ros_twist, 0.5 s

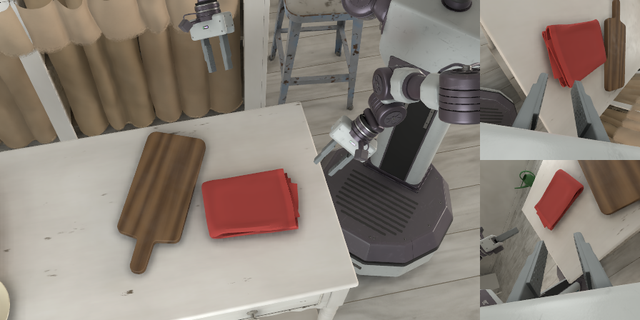R 381 -443 1019, 47 56 -69, 23 -83 -51, 42. L 429 -103 912, 54 -35 -76, 4 -90 44, 37. Camera 1166 153 2175, -43 -30 -85, -55 83 -1

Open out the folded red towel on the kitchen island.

right_twist: {linear: {x: 0.009, y: -0.002, z: -0.018}, angular: {x: -0.41, y: -1.03, z: 0.81}}
right_gripper: {position: 0.033}
left_twist: {linear: {x: -0.015, y: -0.052, z: -0.120}, angular: {x: -0.96, y: 0.29, z: 0.94}}
left_gripper: {position: 0.031}
